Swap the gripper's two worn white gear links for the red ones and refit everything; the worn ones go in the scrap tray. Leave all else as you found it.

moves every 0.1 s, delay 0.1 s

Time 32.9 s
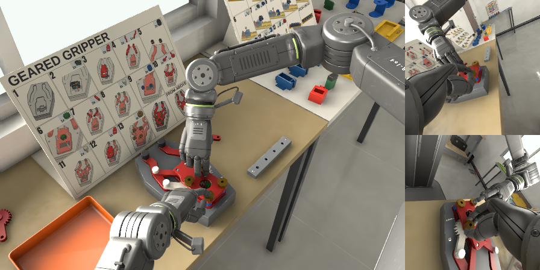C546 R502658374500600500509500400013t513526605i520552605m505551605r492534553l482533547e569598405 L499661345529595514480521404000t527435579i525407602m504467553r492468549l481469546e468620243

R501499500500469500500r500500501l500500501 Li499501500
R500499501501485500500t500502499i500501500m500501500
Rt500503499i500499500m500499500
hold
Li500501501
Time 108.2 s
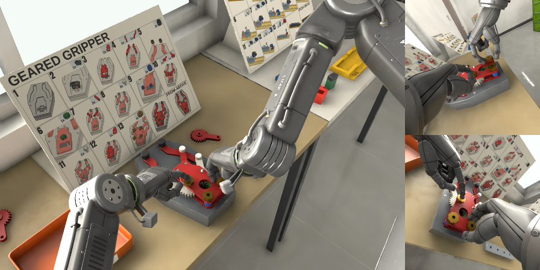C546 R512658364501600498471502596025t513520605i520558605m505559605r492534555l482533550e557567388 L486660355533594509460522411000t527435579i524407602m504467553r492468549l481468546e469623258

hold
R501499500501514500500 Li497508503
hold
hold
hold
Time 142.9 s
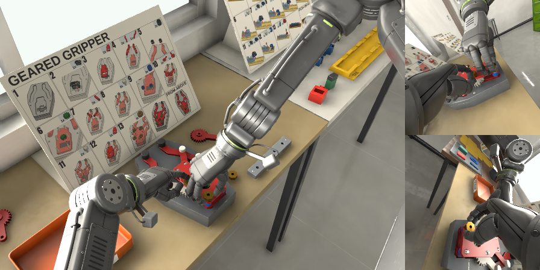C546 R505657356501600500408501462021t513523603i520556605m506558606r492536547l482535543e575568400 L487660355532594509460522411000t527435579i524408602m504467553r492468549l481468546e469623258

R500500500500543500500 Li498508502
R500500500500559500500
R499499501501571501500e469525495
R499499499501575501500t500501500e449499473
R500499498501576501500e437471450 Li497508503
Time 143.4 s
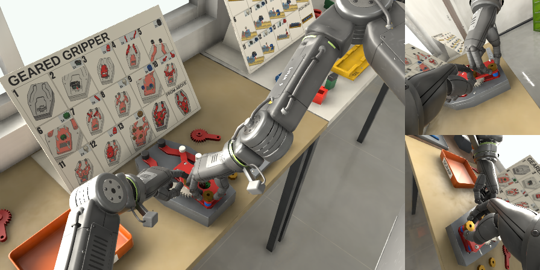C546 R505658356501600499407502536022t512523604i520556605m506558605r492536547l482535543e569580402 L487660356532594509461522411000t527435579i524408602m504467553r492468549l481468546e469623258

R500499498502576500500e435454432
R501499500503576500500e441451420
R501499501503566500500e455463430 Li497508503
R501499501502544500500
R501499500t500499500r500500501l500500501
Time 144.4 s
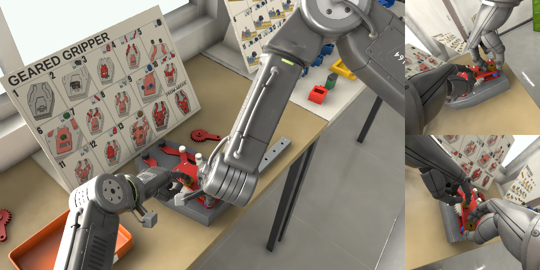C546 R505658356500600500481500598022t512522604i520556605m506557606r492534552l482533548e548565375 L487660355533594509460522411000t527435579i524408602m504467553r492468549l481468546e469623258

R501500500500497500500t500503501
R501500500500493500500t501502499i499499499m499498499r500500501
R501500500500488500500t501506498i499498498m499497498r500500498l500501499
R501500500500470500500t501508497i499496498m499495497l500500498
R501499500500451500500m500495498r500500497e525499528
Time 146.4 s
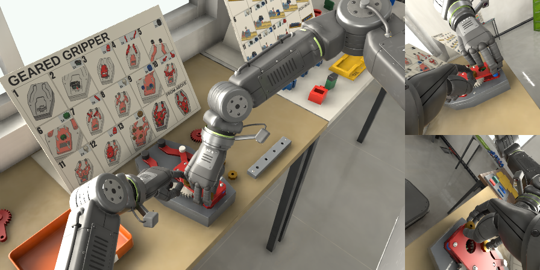C546 R506658357500600502480502402015t515526604i520553605m506554605r491535547l482535542e574592407 L487660355532594509461522411000t527435579i524408602m504467553r492468549l481468546e469623258

R499500499497424500500t494509497r500501499e448513474
R498499498498433499500e449495469 Li498508502
R498499498499454499500
hold
Li497507502
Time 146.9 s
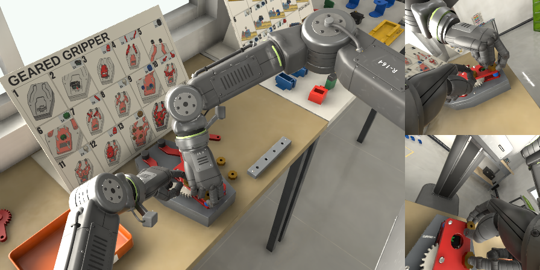C546 R505658357500600500547500412015t514526604i520553605m506555605r492536547l482535542e558593398 L487660356533594509461522411000t527435579i524408602m504467553r492468549l481468546e469623258

hold
R499499498500499500500
hold
Li498507503
Rt495507498i499497500
R499500498500502500500t498503499i500499500m500498499
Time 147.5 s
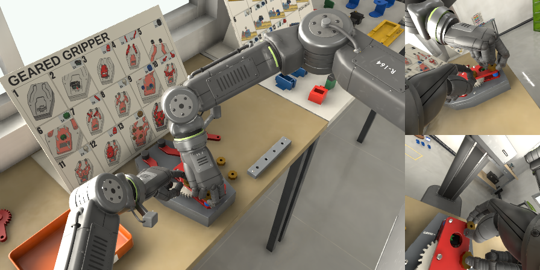C546 R505658357500600500550500413015t514526604i520553605m506554605r492536547l482535542e558593398 L487660355533594509461522411000t527435579i524408602m504467553r492468549l481468546e469623258

R499500498500503500500t500499500i500501500m500501500 Li498506502
R499499498500507500500
R499499498500511500500t499499500i500502500m500502500e505497503 Li498505502
R500499499500528500500t499498500i500502500m500502500
R500499499500547500500i500502500m500502500e532488518 Li497505502
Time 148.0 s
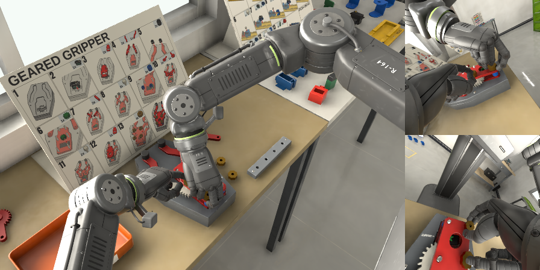C546 R505658356500600501538501408021t514523604i521555605m506557605r492536547l482535542e560592399 L486660355533594509461522411000t527435579i525407602m504467553r492468549l481468546e469623258

R501499500500564500500
R501498501499572501500e545475519
R501498500499575501500e540467512
R501498499499575501500 Li497505501
R501498498498561502500m500501500r500500501l500500501
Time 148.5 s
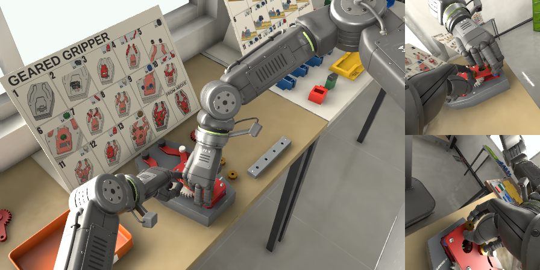C546 R505658357501600503447503415023t514522604i521556605m506558605r492536547l482535542e574581405 L487660355533594509461522411000t527435579i524407602m504467553r492468549l481468546e469623258

R501497497497543502500r500499502l500499502 Li497505501
R502497499498527502500i500501500r500499503l500499503e486451468 Li497507501
R502498500499520500500r500498502l501498502e488467475
R502499500500517500500t500501500r500500502l500500501e494483486 Li497508502
R501500499500516499500r500500501l500500501e503504504
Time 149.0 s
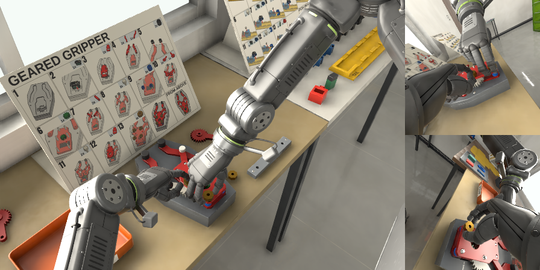C546 R505657356500600500415500447024t513521604i521557605m506559606r492534550l482534545e571562395 L487660355533594509460522411000t527435579i524407601m504467553r492468549l481468546e469623258

R501500499500516500500r500500501 Li497509503
R500500499500517500500t500499500m499500500r500500502l501499502
R500499500500518501500t499499500i499501500r500500503l501499502 Li498508503
R500500500500530500500l501499503
R500500500500548500500 Li498508503
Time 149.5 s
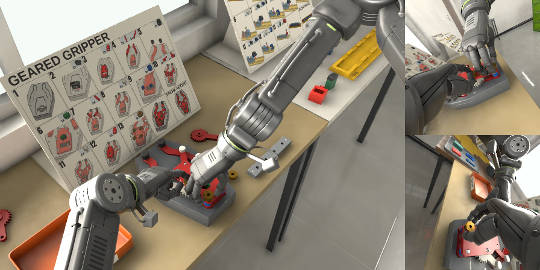C546 R505658356501600500403501476025t513521604i520558605m505559606r492535553l482533548e576572402 L487660355532594509460522411000t527435579i524407601m504467553r492468549l481468546e469623258

R500500500500564501500t500499500r500500502
R499499501501572502500l500500501e463520489
R499499499501575501500e446493468
R499499499501575501500r500499501e436465444
R500499499502576500500e436453428
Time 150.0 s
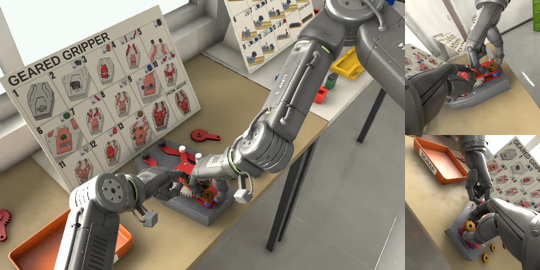C546 R505658356501600498420502560026t513520604i520558605m505559605r492534555l482533550e562577397 L487660355533594509461522411000t527435579i524408602m504467553r492468549l481468546e469623258

R501499500502576500500e444454420
R501499500503560500500e461468437 Li497508503
R501499500502537500500
hold
hold
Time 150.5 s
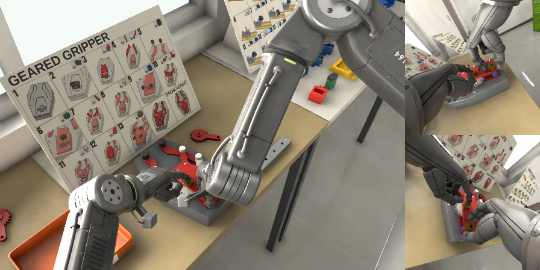C546 R505658356500600500480500598026t513520604i520558605m505559605r492534556l482533550e548565376 L486660355533594509460522411000t527435579i524407602m504467553r492468549l481468546e469623258

hold
hold
R501500500500499500500t500503500i500497500m500496499
R501500500500497500500t500504500i500496500m500495499
R501500500500493500500t500504500m500495500
R501499500500486500500t500499500i500501500m500501500
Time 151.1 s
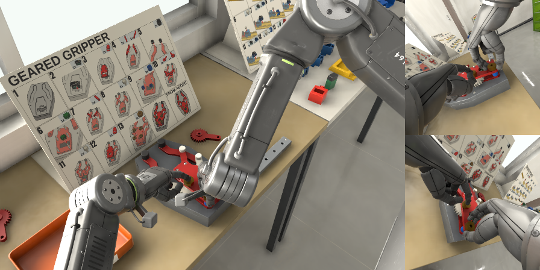C546 R505658356500600500480500598020t513523604i520555605m505556605r492534556l482533550e548565375 L486660355533594509461522411000t527435579i524407602m504467553r492468549l481468546e469623258

R501499500500468500500t500504499i500499500m500499499r500500499
R501500500500449500500t501508498i500497499m500496498r500500497l500500498e526499530 Li497509503
R502500500500434500500t501509498i500496499e540510549
R502500500499427500500t500509498m500496499l501500498e553527565
R502499500499425500500t499509497i499497499m500496499r500500498l501501498e561539568 Li497509503
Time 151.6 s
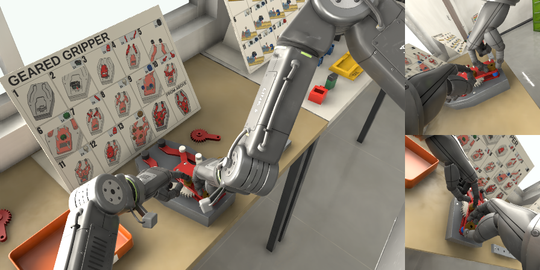C546 R505658356501600500430501571016t515525604i520553604m505554604r492534553l482533548e558566388 L487660355533594509461522411000t527435579i524407602m504467553r492468549l481468546e469623258

R502499501500425501500m500495499r500500498e563542560
R502500502500426501500t498509498i499496500r500500498l500500498e555535544 Li497508502
R502500501499428501500t498508498i500496499r500500498l500500498
R501500501499438502500r500500498e513485499
R499499502498450503500e503485495
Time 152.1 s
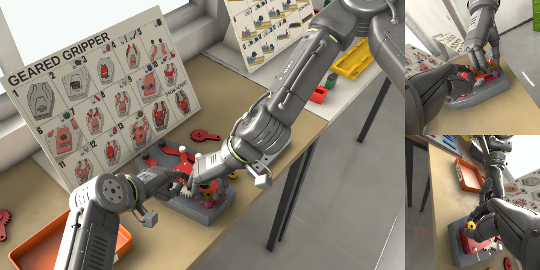C546 R506658356503600501403504477015t514527604i520553605m505555605r492534550l482533545e576574403 L487660355532594509460522411000t527435579i524408602m504467553r492468549l481468546e469623258

R497499502499460503500m500493498r500501498l500501499
R497499502499464502500
R498499501499458501500
R499500501499446500500t496509497m500496498r499501499l500501499e496561514
R499499501498435500500
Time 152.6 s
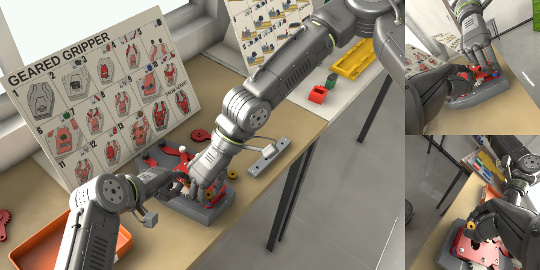C546 R505658356501600502433502426015t516526604i520553604m505553605r492534548l482534544e578585407 L487660355532594509461522411000t527435579i523408602m504467553r492468549l481468546e469623258

R499499500497427500500e466543492
R499499500497424499500t494508497r500501499
R499499499497423499500e445508471 Li498508503
R498499498498436499500e450493469
R498499498498459500500
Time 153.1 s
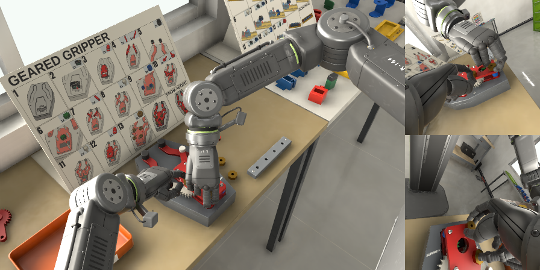C546 R506658357500600501526501403015t513527603i520553604m505555605r491536547l482535543e562595401 L487660355532594509461522411000t527435579i524408602m504467553r492468549l481468546e469623258

hold
R499499498500493500500 Li498507502
hold
hold
R499499498500502500500t498506499i499498500m500496499
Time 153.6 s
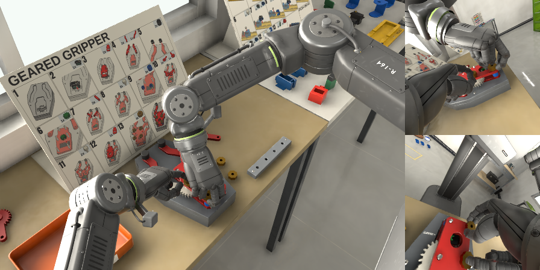C546 R505658357500600500550500413015t513526603i520553604m506555605r491536547l482535543e558593398 L487660355533594509461522411000t527435579i524408602m504467553r492468549l481468546e469623258

R499499498500504500500t499502500i500499500m500499500
R499499498500508500500t500499500i500501500m500501500
R499499498500514500500m500501500e508497505
R500499499500532500500t499498500i500502500m500502500
R500499499500551500500e534488519 Li497507502
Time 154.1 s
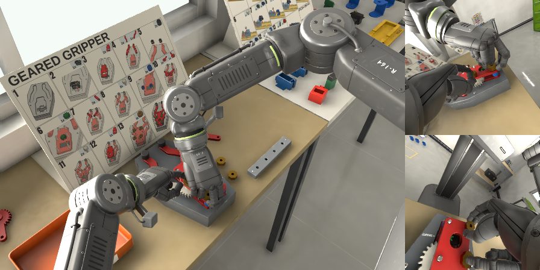C546 R505658356500600501536501407020t514523604i520555605m506556605r491536547l482535543e560592400 L486660355533594509461522411000t527435579i525408602m504467553r492468549l481468546e469623258

R501499500500566500500
R501498500499573500500e543473517
R501498499499575501500
R501498498498573501500
R501497498498558502500
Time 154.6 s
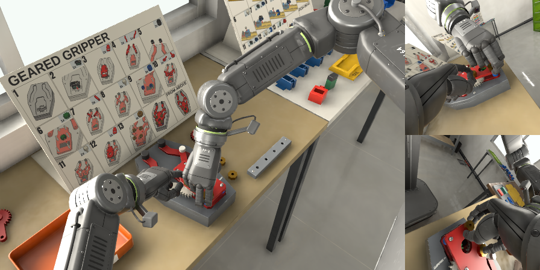C546 R505658357501600503444503417022t513523604i520556605m506558605r491536547l482535543e574579404 L487660355532594509461522411000t527435579i524408602m504467553r492468549l481468546e469623258

R501497498497540502500
R501498500499526501500t501501499e487456471
R502499500500520500500t501502499e490473479
R502499499500517499500t501503499e497489491
R502499498499517500500e507511510
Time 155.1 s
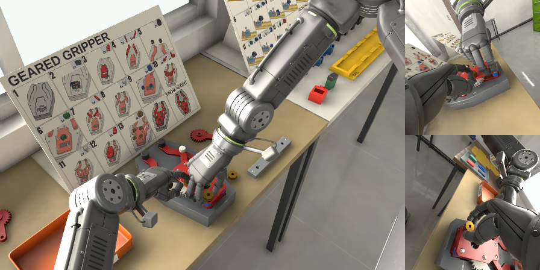C546 R505657357501600501414501449022t513522603i520556605m506558605r491536547l482535543e571562395 L487660355533594509460522411000t527435579i524407602m504467553r492468549l481468546e469623258

R501500499499517500500
R500500500500518501500
R499500500501523501500t500500501e512537523
R500500500501539500500t500499501
R500499501501556500500
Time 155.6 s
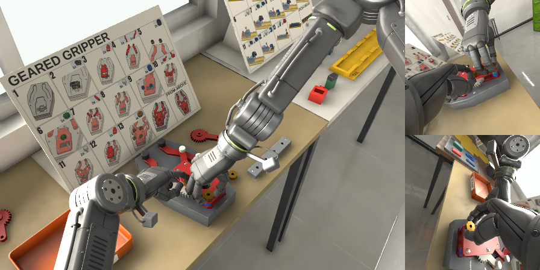C546 R505657356501600500404501471021t514523604i520556605m506558605r491536547l482535543e576574403 L487660355532594509460522411000t527435579i524408602m504467553r492468549l481468546e469623258

R499499501500569501500
R499498500500574502500e454506478 Li497508503
R500499498501575501500r500500501l500500501e440477455
R500500498502576501500e434455434
R500500499502576500500t499499500i500501500r500498502e439450421
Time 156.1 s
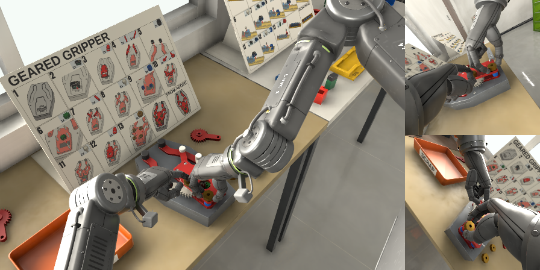C546 R505658356501600498426502568022t514523604i520556605m506558605r492536548l482535544e560574394 L487660355533594509460522411000t527435579i524408602m504467553r492468549l481468546e469623258

R501499501503570500500i500502500r500498503l500500501e451460426
R501498501502549500500m500501500l501498503
Rt500499500
R501499500501510499500t500498500r500500502l500500502
Ri500501500l500500502 Li498508502
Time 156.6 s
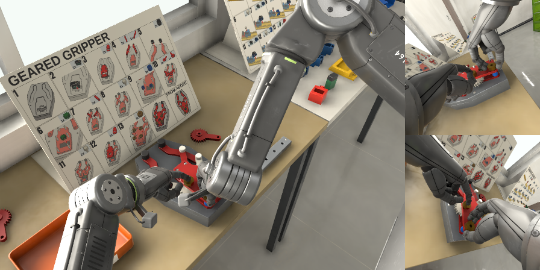C546 R505657356500600500481500598024t513521604i520558605m506558605r492534551l482534547e548565376 L487660355533594509460522411000t527435579i524407602m504467553r492468549l481468546e469623258

R501500500r500500502l500500502
Rt500501500m499499500r500500504l500499503
R501500500500499500500t500504500i500496500m499495500r500500503
R501500500500497500500
R501500500500494500500t500504500m500496500
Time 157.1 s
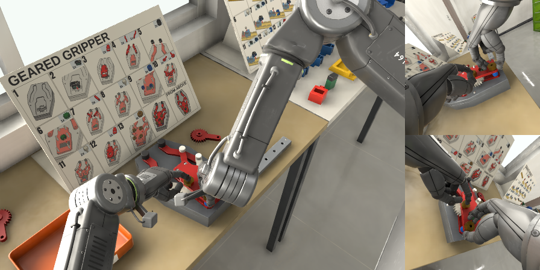C546 R505657356500600500481500598021t513523604i520556605m505556605r492534555l482533550e548565375 L486660355533594509461522411000t527435579i524407602m504467553r492468549l481468546e469623258

R501500500500490500500t500501500i500501500m500499500 Li497508503
R501500500500474500500t500505499i499499500m500498499r500500499l501500499e511493507
R501500500499454500500t500507498i499498499m500497498r500500497l501500498e524501529
R501500500499438500500t500508498i499496499m500495498e538511549
R501500500499429500500t500508498i500496499m500495498l501500498e550526564 Li497509503
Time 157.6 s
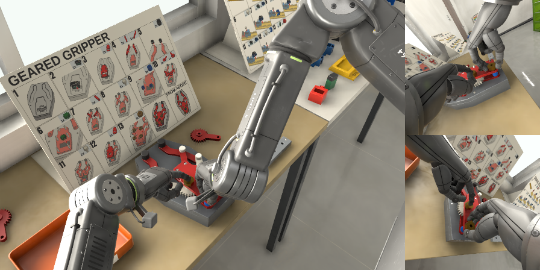C546 R505658356501600500442501582017t513525604i519554604m505555605r492534553l482533548e554564382 L486660355532594509461522411000t527435579i524407602m504467553r492468549l481468546e469623258

R501499500500425501500t500509497m500494498r500500498l500500498e558534565
R502499500500424501500t500510497r500500498e562537559
R502499501500425502500m500494498r500500498l500500498e558536547
R502500501499427501500r500500498e542516527
R501500500498435502500m500493498r500500498l500501498 Li497508502
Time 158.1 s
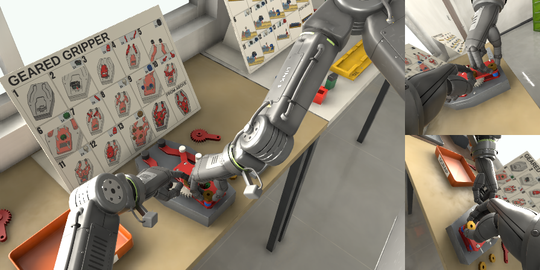C546 R506658356503600501400503492015t514527604i520553604m505555605r492533550l482533546e575576403 L487660355533594509460522411000t527435579i524408602m504467553r492468549l481468546e469623258

R499499501498447502500e504482494
R497498501498457503500
R497498502499463503500t499507498i499496499r500501499l500501499
R498499501499461502500e507546518
R499500501499450500500t496509497m500495498r500501499l500501499
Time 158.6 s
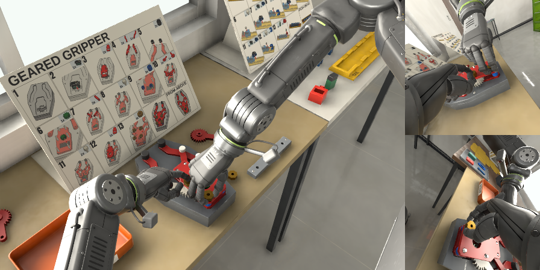C546 R505658356501600501422501437015t516526604i520553605m505554605r492534548l482535544e578579405 L487660355532594509460522411000t527435579i524408602m504467553r492468549l481468546e469623258

R499500500499438500500
R499499500498429500500e471548496 Li498508502
R499499500498425500500t495509498r500501499
R499499499498424499500e447515474
R499499499498431499500e448496469 Li498509503
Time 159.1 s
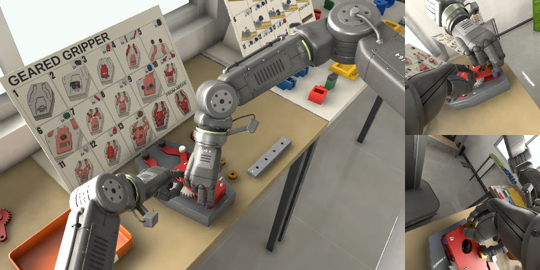C546 R505658357500600502499502400015t515526604i520554605m505554605r492535547l482535543e567596404 L487660355532594509461522411000t527435579i524408602m504467553r492468549l481468546e469623258

R499499498499452499500t495508497r499501500
R499499498499474499500
Li498508503
hold
hold
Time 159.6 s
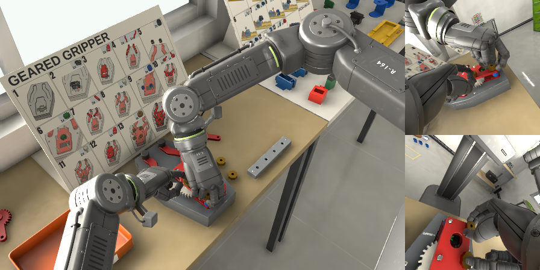C546 R505658357500600500549500413015t514526604i520553605m505554605r491536547l482535543e558593398 L487660356533594509461522411000t527435579i524408602m504467553r492468549l481468546e469623258

R499499498501501500500i500498500 Li497507502
R499499498501504500500t498504499i500499500m500498499
R499499498500507500500t500499500i500501500m500501500
R499499498500514500500m500501500e506496504
R500499499500532500500t499499500i500502500m500502500
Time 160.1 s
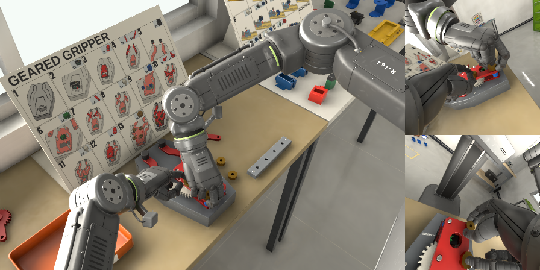C546 R505658356500600500544500410018t515524604i520554605m505555605r491536547l482535543e559593398 L487660355533594509461522411000t527435579i524408602m504467553r492468549l481468546e469623258

R500499499500551500500t499499500i500502500m500502500e534487519
R501499500500566500500t499499500m500502500
R501498500500573500500
R501498500499576500500
R501498498499573501500
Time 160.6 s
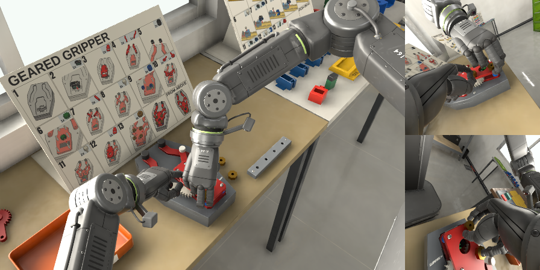C546 R505658357501600502453503412022t514522604i520556605m505558605r491536547l482535543e573585405 L487660355533594509461522411000t527435579i524408602m504467553r492468549l481468546e469623258

R501497498498558502500m500501500
R501497497498539502500r500500501l500500501
R502498499499526501500e486454469
R502499500499519500500t500501500r500500501e489471477 Li498507502
R502499500500517500500r500499501e495486489
